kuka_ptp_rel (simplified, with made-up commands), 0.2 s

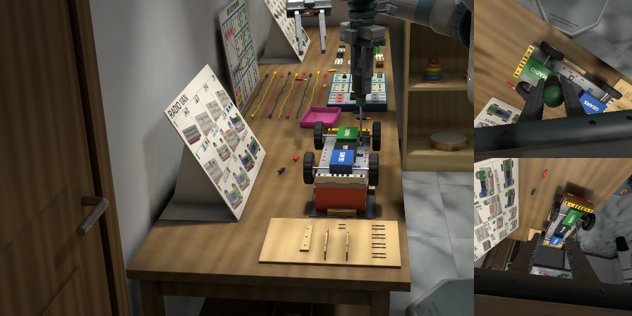R joints 96 58 -74 108 125 -76 -37, 544 -192 316, 0 66 -75, -100 0 0, 52. L joints 139 10 -121 119 131 -57 112, 433 2 249, 1 0 -100, -50 87 0, 30. Torso joints 607. Base. Camera 718 1789 760, 3 -93 -36, -100 -1 -6

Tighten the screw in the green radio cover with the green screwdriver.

R: PTP_REL {A1 0.02, A2 0.05, A3 0.02, A4 0.07, A5 0.02, A6 0.00, A7 0.03}
L: PTP_REL {A1 -3.77, A2 1.87, A3 4.27, A4 -0.08, A5 -3.46, A6 -4.09, A7 -19.54}
L: GRIP(18.8)
